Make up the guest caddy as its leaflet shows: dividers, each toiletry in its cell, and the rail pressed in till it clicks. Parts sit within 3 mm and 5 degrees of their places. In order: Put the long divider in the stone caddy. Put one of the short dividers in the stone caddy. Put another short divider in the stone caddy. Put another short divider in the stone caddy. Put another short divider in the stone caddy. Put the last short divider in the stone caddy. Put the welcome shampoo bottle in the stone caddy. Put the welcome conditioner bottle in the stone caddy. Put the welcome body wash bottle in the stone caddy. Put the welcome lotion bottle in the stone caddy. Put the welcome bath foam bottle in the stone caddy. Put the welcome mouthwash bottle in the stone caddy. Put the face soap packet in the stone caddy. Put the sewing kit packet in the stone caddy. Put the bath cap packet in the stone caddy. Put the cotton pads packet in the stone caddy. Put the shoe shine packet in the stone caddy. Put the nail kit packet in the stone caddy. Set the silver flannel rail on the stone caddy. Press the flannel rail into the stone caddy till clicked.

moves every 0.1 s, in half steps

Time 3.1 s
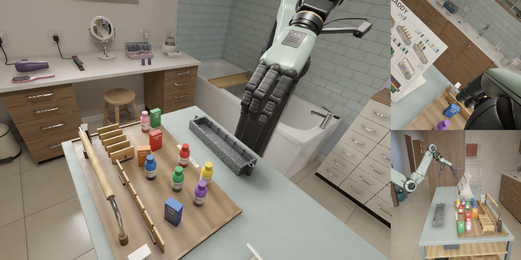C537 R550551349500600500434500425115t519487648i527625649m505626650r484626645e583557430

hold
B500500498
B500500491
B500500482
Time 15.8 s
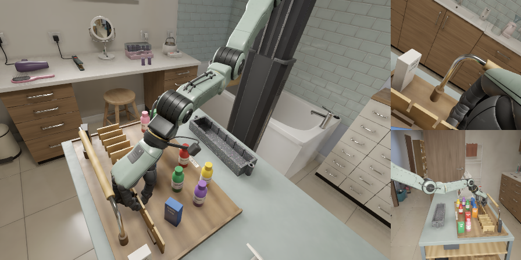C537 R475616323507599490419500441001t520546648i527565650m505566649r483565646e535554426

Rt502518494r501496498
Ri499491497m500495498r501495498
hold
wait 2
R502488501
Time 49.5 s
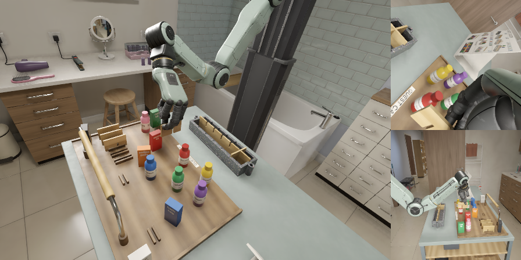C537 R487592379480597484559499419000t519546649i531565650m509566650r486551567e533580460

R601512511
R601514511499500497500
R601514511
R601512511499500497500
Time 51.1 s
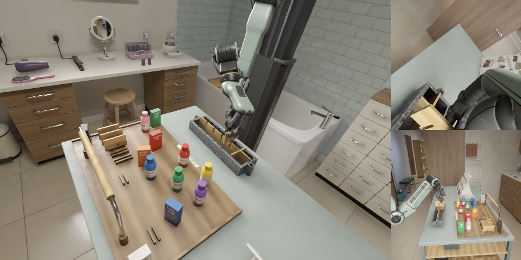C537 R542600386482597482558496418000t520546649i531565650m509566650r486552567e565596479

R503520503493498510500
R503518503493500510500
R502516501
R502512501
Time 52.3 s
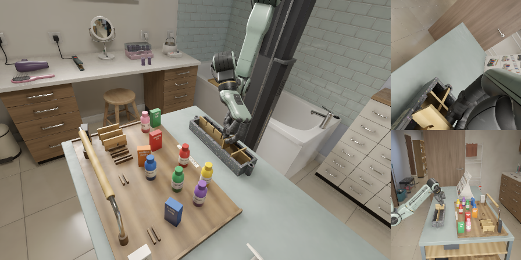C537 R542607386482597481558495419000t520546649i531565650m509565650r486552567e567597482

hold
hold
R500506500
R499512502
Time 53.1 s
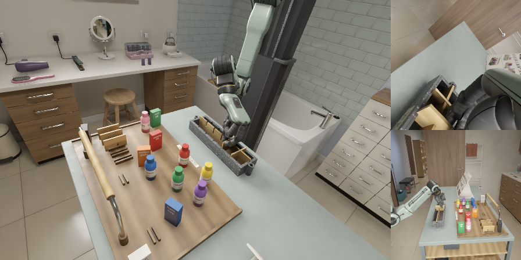C537 R542610386482597481558495419000t520546649i531565650m509565650r486552567e568597484

hold
hold
R500512500i498493498m499492496
R500524500
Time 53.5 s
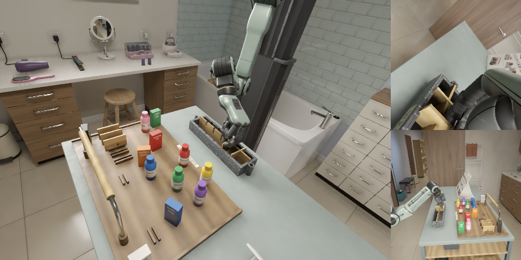C537 R542612386482597482558495419000t520546649i531566650m509565650r486552567e568597484

R500522500
R500512500
R500506500
hold
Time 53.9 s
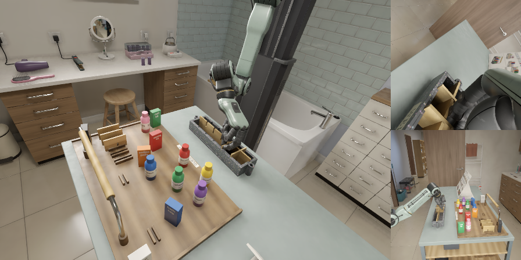C537 R542614386482597481558495419000t519546649i531565650m509565650r486552567e569598485

hold
Rt502510497i499495498m499494497
Rt501504499i500498499m500498499
Rt500499500i500501500m500501500
hold
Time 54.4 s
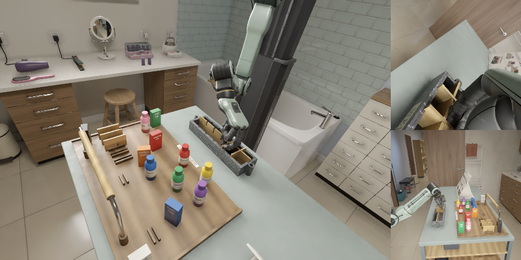C537 R542614386482597481558495419003t520545649i531566650m509566650r486552567e569598486

Ri500501500m500501500
Rt500499500i500501500m500501500
Rt500497500i500504500m500503500
Rt500493500i500508500m500508500r500499504
Ri500510499m500509499r500497507
Rt500497500i499509499m500505500r500497509
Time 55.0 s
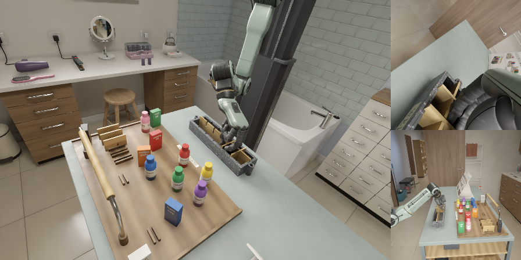C537 R542614386482597481558495419013t519540649i531572650m509572650r486551569e569598486

Rr500498508
Ri500502500
Ri501497501r500500503
Ri501496501
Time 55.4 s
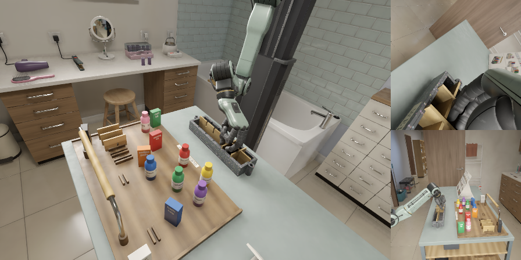C537 R542614386482597481558495419019t519538649i531578650m509575650r486548579e569598486

hold
Ri500497500
hold
R500496500
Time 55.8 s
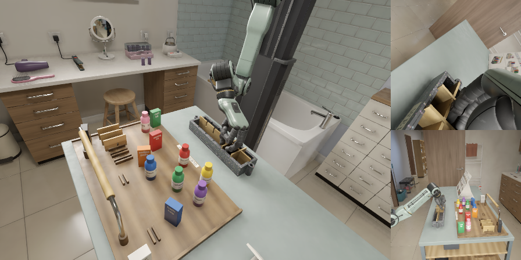C537 R542614386482597481558495419017t519538649i531574650m509575650r486548579e569598486

R500484500
R496470500
R478468499i500501500
R456472495
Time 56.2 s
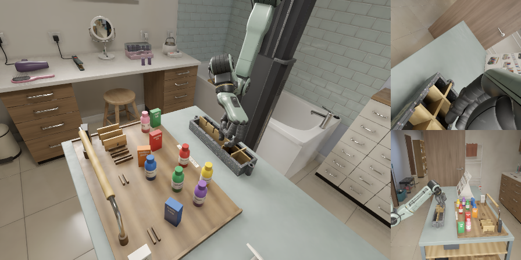C537 R539608386482596481558495419017t519538649i531574650m509575650r486548579e567597483

R428480494500498500500
R406484494502496501500
R394486496504494502500
R392486497504494502500
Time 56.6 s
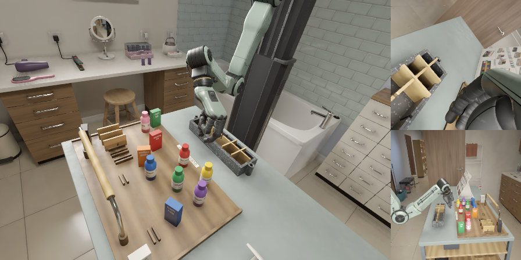C537 R517605385482597482561497421018t519538649i531574650m509575650r486548579e555593474

R393486497504494502500
R395484498504494502500
R396482501503496503500
R394480502503498503500
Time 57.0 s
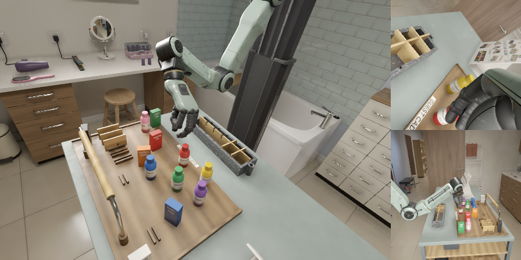C537 R494601385482597483565499424018t519538649i531574650m509575650r486548579e540586466

R394484502
R393490499502502501500
R394498496502504501500
R395504494499506502500
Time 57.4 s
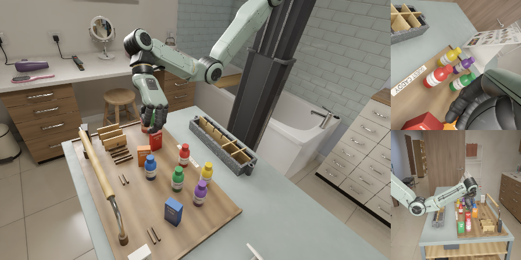C537 R469600384482597485564500423018t519538649i531574650m509575650r486548579e524575461

R400510492499508502500
R407514491499508502500
R419516489
R433518492501504503500
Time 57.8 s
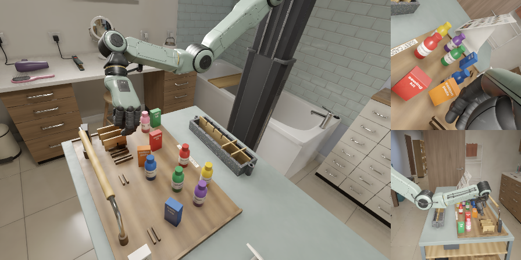C537 R451603382482597485561499420018t519538649i531574650m509575650r486548579e511562457

R440518492
R447518491
R456516491499502502500
R474512495
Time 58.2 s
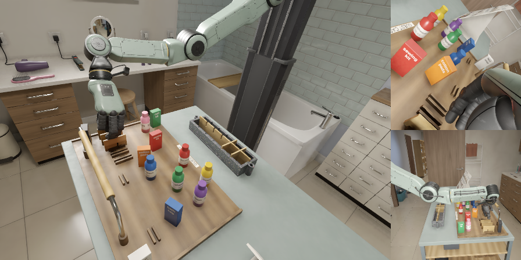C537 R439607381481597486559500419018t519538649i531574650m509575650r486548579e501549455

hold
R501502498
hold
hold
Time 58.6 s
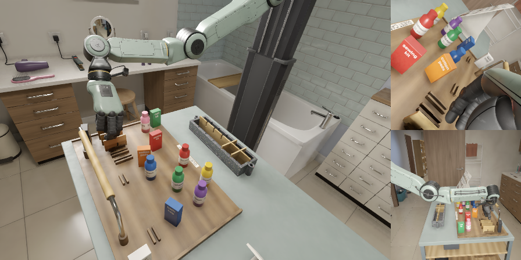C537 R438607381481597486559500419018t519538649i531574650m509575650r486548579e501548454

R501510498
R501522498499500502500
R501526498
R500528500
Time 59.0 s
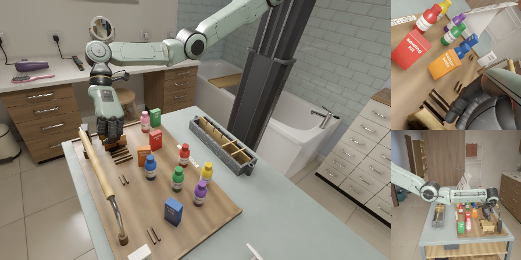C537 R438612380480597486559500419018t519538649i531574650m509575650r486548579e501548454

R500522500
R500514500
R500506500
hold
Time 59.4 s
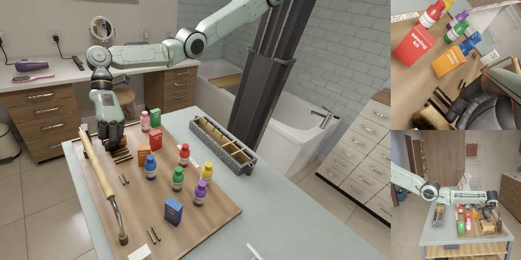C537 R438615380480597486559500419018t519538649i531574650m509575650r486548579e501548454

hold
Rt500502500i500498500m500499500
Rt500506500i500495500m500495500
Rt500506500i500494500m500494500
Rt500506500i500494500m499494500
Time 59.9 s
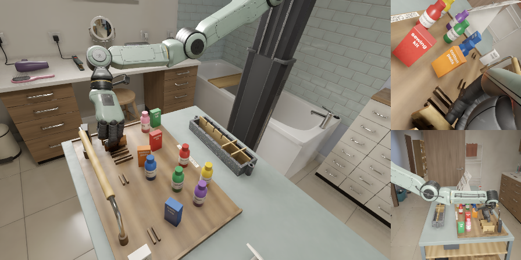C537 R438615380480597486559500419007t520543649i531569650m509570650r486548579e501548454

Rt500506500i500494500m499494500
Rt500506500i500494500m500494500
Rt500501499i500498499m500497499
Rt500507497i499497498
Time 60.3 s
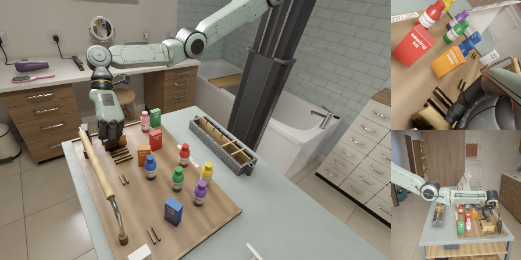C537 R438615380480597486559500419002t519545650i531566651m508566650r486548579e501548454

Rt501512495i498495497m499497497r500501497
Rt502516495i498493498m500495497r500500496
hold
Rt502513496r500500497
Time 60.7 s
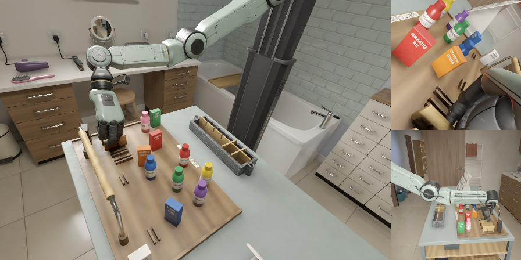C537 R438615380480597486559500419000t520547649i531566651m509566650r486548576e501548454

Rm499494497r500500497
Rr500500497
Rr500501497
Rr500501497
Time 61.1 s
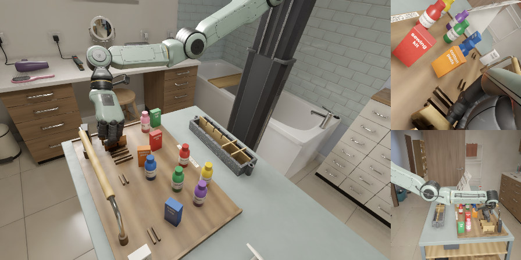C537 R438615380480597486559500419000t520547649i531566651m508566650r486549572e501548454

R500486500
R500470500r500501497
R508466506
R520468514
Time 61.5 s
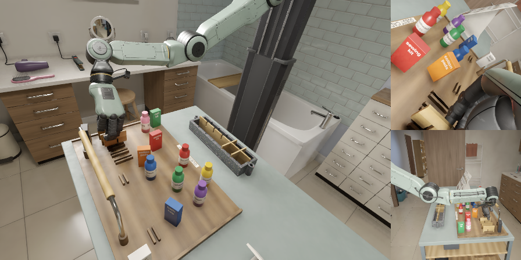C537 R439609381480597486559501419000t520547649i531566651m508566650r486550568e502550455

R532476521498500499500i498492497r500501499
R542484528
R548490531501502498500
R552490530501502498500
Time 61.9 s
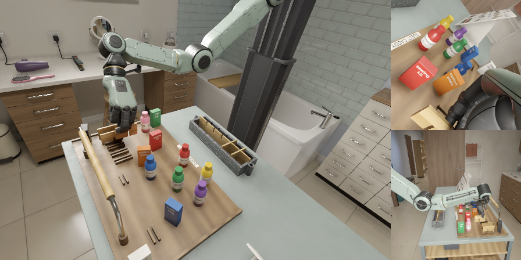C537 R449605387479597485558500419000t519547649i530566650m508566650r486551568e510563460

R562490533499502497500
R572492535499502497500
R580492537499502497500
R590490534499502497500
